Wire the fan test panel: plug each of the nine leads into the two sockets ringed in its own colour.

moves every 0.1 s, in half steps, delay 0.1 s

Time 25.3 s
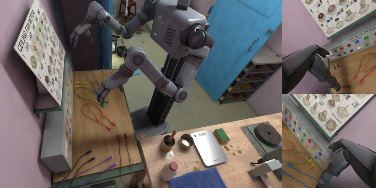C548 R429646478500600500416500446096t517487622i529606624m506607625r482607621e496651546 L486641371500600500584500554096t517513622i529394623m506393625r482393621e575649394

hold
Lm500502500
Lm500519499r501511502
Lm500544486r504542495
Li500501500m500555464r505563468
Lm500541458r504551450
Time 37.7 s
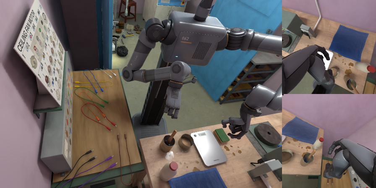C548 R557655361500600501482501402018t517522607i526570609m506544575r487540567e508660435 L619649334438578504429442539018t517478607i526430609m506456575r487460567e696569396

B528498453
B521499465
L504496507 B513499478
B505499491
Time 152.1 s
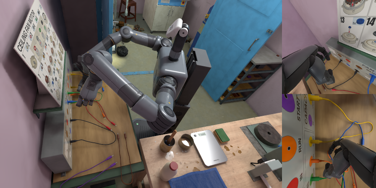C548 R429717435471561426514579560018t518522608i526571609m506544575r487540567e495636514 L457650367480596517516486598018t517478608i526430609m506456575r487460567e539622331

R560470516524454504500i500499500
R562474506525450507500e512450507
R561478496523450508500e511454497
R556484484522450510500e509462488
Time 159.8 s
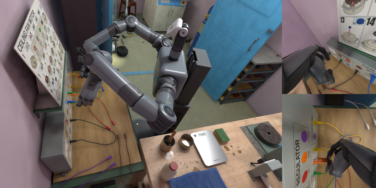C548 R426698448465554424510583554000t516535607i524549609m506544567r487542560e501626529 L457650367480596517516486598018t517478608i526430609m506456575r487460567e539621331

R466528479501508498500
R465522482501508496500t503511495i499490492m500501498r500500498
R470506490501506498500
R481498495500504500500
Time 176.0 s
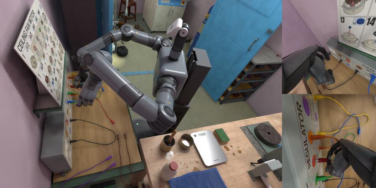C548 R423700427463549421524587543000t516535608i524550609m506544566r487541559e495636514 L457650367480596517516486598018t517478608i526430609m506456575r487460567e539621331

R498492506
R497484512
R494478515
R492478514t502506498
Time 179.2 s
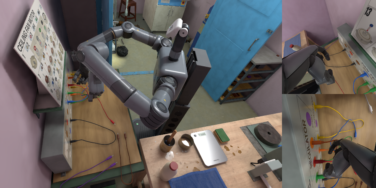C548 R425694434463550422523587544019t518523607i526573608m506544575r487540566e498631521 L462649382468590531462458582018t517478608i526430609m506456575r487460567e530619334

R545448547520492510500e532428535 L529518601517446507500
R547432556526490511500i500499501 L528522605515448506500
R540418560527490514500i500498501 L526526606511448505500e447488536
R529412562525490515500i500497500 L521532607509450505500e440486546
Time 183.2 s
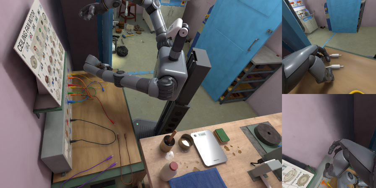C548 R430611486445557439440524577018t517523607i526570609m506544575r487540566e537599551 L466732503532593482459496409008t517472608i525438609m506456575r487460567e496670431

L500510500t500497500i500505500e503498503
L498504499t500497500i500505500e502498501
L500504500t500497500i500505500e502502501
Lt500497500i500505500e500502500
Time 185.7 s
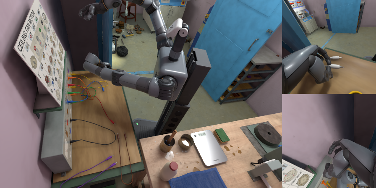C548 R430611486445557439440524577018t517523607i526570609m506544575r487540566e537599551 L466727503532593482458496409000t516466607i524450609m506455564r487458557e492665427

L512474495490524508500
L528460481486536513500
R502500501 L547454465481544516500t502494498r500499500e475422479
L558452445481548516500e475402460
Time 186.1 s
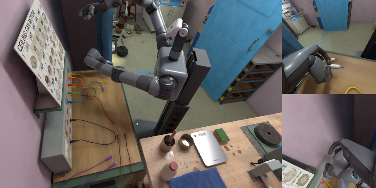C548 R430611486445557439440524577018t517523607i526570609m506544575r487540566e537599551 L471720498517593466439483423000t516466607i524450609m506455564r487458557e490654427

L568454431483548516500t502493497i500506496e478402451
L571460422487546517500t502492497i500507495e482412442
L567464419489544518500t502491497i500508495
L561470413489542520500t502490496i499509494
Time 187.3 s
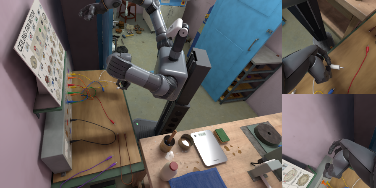C548 R430611486445557439440524577018t517523607i526570609m506544575r487540566e537599551 L491706439437574477423437505000t516465608i524451609m506455564r486457556e494611382

L447514405505540520500
L436516413507538519500t502495498m500501503r500501504e548500397
L430518421510538517500e556508397
L423522430512538518500e559520404
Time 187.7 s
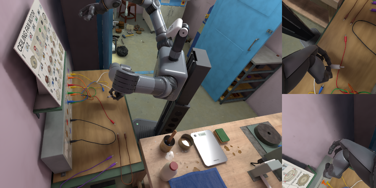C548 R430611486445557439440524577018t517523607i526570609m506544575r487540566e537599551 L477709421424565502437426522000t516466608i524451609m506456568r487458561e504611359

L418524435512536516500m500500502
L412526441513534514500
L408528449513534514500
L405528454515534512500
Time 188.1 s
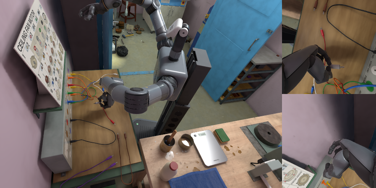C548 R430611486445557439440524577018t517523607i526570609m506544575r487540566e537599551 L458714409422555528452417529000t516466608i524451609m506456570r487458561e515619343

L404530458516536510500
L417528463516532510500
L435522472514526510500
L460512485509514506500
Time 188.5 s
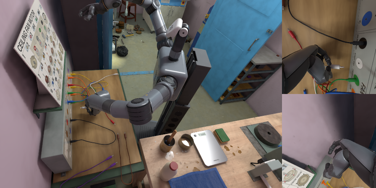C548 R429611486445557439440524577018t517523607i526570609m506544575r487540566e537599551 L441720402428546552465411530000t516466608i524451609m506456570r487458561e518626338

L485502496
Lr500501501
L499498502500500500500
L500500500m500500498r500500499
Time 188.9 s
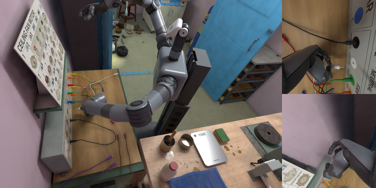C548 R430611486445557439440524577018t517523607i526570609m506544575r487540566e537599551 L439720402428544554466410529000t516466608i524451609m506456570r487459562e518627338

Lr500499498
Lm500500498
Lm500500498r500499498
L493504502501498498500
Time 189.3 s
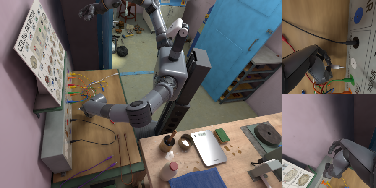C548 R430611486445557439440524577018t517523607i526570609m506544575r487540566e537599551 L439720402428544554466410529000t516466608i524451609m506456567r487458560e518627338

L473518501502496492500
L459526497504492486500
L460516494504492485500
L471504492503494488500
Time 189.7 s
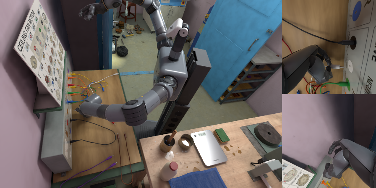C548 R429611486445557439440524577018t517523607i526570609m506544575r487540566e537599551 L432724401430549551457413526000t516466608i524451609m506456566r487458559e512630341

L483498495
L492498498
L496496499
L499496498
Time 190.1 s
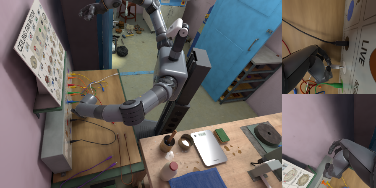C548 R430611486445557439440524577018t517523607i526570609m506544575r487540566e537599551 L430724400430551551455414525000t516466608i524451609m506456566r487458559e511631341

L500490492
L503482488
L504478486
L501480488t502494498
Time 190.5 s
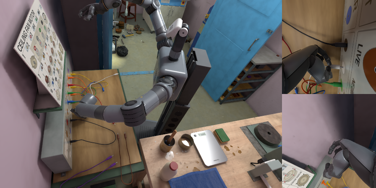C548 R430611486445557439440524577018t517523607i526570609m506544575r487540566e537599551 L431721399431551551455414525000t516466608i524450609m506456566r487458559e514630340

Li499507496
Lt502493497
Lt502492497i499508495
Lt502492496
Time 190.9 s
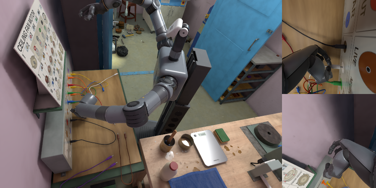C548 R430611486445557439440524577018t517523607i526570609m506544575r487540566e537599551 L431720398431551551455414524000t516466608i524450610m506456566r487458559e515630339

Lt502491496i499509494
L498498499m500499499
hold
L496498499t502495497i499506496m500500501
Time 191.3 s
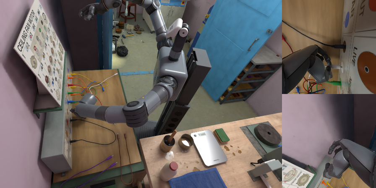C548 R430611486445557439440524577018t517523607i526570609m506544575r487540566e537599551 L430720397430551551455414524000t515465608i524450609m506455565r487458559e515630339

L488498499m500501502r500501501
L480496497
L475496493m500500502r500501502
L473496493
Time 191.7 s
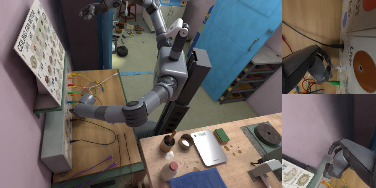C548 R430610486445557439440524577018t517523607i526570609m506544575r487540566e537599551 L429720397431551551455414525000t515466608i524449609m506456568r487459560e514631340

L473496493
L477496494
L481496495
L485496496t505494498i499510494
L494498498
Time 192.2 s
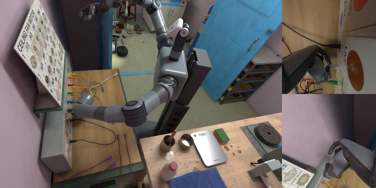C548 R430610486445557439440524577018t517523607i526570609m506544575r487540566e537599551 L427720397431551551455414525000t513465607i524447610m506456569r487459561e513631340

L503498503t505493498i499511494m500500499r500499499
L505498503
Lt505491497i499512493m500500498r500499498
hold
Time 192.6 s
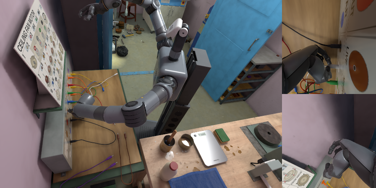C548 R429611486445557439440524577018t517523607i526570609m506544575r487540566e537599551 L428720397430550551455414524000t514465608i524448611m506456568r487458560e514631340

Lt504490495i499512491m500499498r500500498
hold
Lt503496498i500504494m500500501r500501501
L504500501t503506499i501491497m500500505r500501505
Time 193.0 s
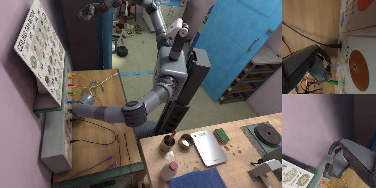C548 R429611486445557439440524577018t517523607i526570609m506544575r487540566e537599551 L428720397430551551455414524000t515465608i524448611m506455566r487458558e514631340

L508500502t503512500i502483499m500500506r500501505
L513500499t502513501i502482500m500500506r500500506
L522494495t500508501i501490501m500501505r500501505
L533490494501502498500
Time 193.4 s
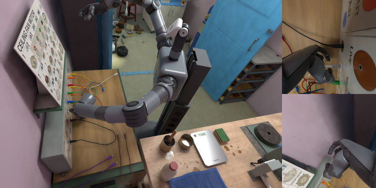C548 R430611486445557439440524577018t517523607i526570609m506544575r487540566e537599551 L431719397430550551456414524017t518477608i526430609m506456574r487459565e515630339

L540484496495514497500e529484485
L545482502489530495500e523484490
L552478514485544494500
L557476526481552495500
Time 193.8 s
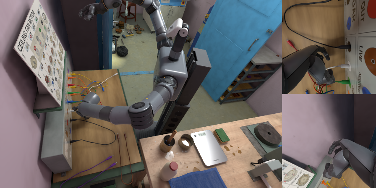C548 R430611486445557439440524577018t517523607i526570609m506544575r487540566e537599551 L441715398443556560459417539018t517477608i526430609m506456575r487460567e521627336

L558478540478556496500
L554480552478556498500
L551486565478556498500
L546488576479556501500
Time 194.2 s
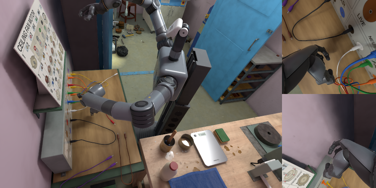C548 R430611486445557439440524577018t517523607i526570609m506544575r487540566e537599551 L454712409471568568480427565018t517477608i526430609m506456575r487460567e519624338

L541492586480554505500e453476543
L539492593480554507500
L538494599479556509500
L535498602482556512500
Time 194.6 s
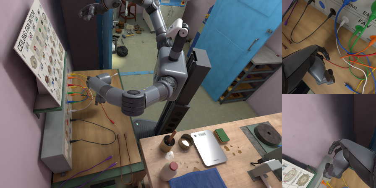C548 R430611486445557439440524577018t517523607i526570609m506544575r487540566e537599551 L463710429496578563514438577018t517477608i526430609m506456575r487460567e508620349

L532500606484554512500e441478588
L531502610486554515500
L526504611487554517500
L524506610489554518500
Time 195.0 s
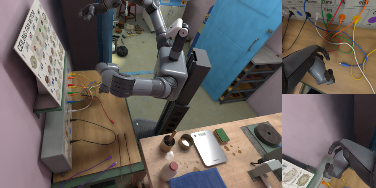C548 R430611486445557439440524577018t517523607i526570609m506544575r487540566e537599551 L470711452511585552551451570018t517477608i526430609m506456575r487460567e496616370

L523506608491554518500
L522508605493554519500
L521510601494554521500e485500593
L518512596496554522500e493500587
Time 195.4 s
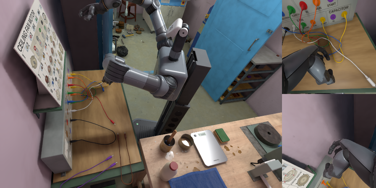C548 R430611486445557439440524577018t517523607i526570609m506544575r487540566e537599551 L475713475517590540582464545018t517477608i526430609m506456575r487460567e490617391

L515514591500556523500
L513516582503556521500
L510518571505554522500
L507522558507554520500
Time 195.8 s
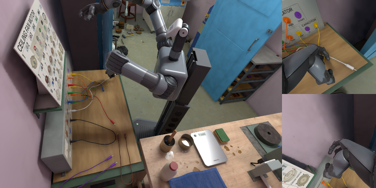C548 R430611486445557439440524577018t517523607i526570609m506544575r487540566e537599551 L478717493517593532598479507018t517477608i526430609m506456575r487460567e489619405

L505524545509554519500
L503524534509552519500
L501520519510544515500
L498514506510532511500
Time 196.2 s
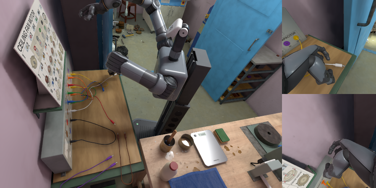C548 R430611486445557439440524577018t517523607i526570609m506544575r487540566e537599551 L479722501517594531595493469018t517478608i526430609m506456575r487460567e488623408

L498508499505516505500
hold
hold
L497502503t500499500i500501500
